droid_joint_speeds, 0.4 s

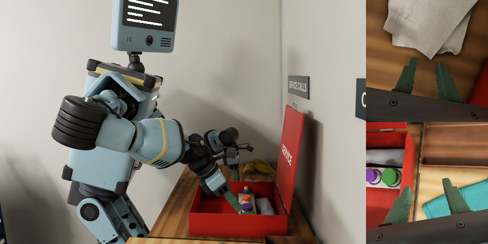R joints 63 94 -70 134 44 -43 55, 402 -397 918, 58 8 -81, 10 -99 -2, 49. L joints 46 1 -33 93 13 -107 25, 485 72 806, 14 -2 -99, -18 -98 -1, 32. Torso joints 461. Base. Camera 285 -1179 1285, -2 99 -16, 100 1 -6

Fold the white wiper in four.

[0.00, 0.00, 0.00, 0.00, 0.00, 0.00, 0.00, 0.55, -0.01, 0.00, 0.00, 0.00, 0.00, 0.00, 0.01, 0.71, 0.000, 0.000, 0.000, 0.000]
